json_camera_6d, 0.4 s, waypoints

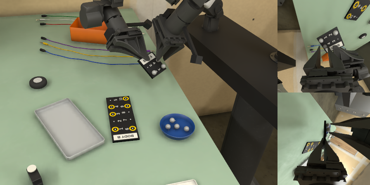R 23 -104 909, 44 86 -25, 46 -46 -76, 5. L 71 -106 905, -46 45 76, -83 9 -55, 24. Camera 563, 3 -80 -60
{"right": {"position": [0.023, -0.104, 0.909], "rotation": [0.772, -0.220, 0.596, 0.459, -0.455, -0.763], "gripper": 0.005}, "left": {"position": [0.071, -0.106, 0.905], "rotation": [0.321, 0.888, -0.328, -0.827, 0.094, -0.555], "gripper": 0.024}}

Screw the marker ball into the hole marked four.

{"right": {"position": [0.022, -0.104, 0.909], "rotation": [0.772, -0.220, 0.597, 0.460, -0.455, -0.762], "gripper": 0.000}, "left": {"position": [0.073, -0.106, 0.906], "rotation": [0.807, 0.572, 0.147, -0.370, 0.684, -0.629], "gripper": 0.024}}
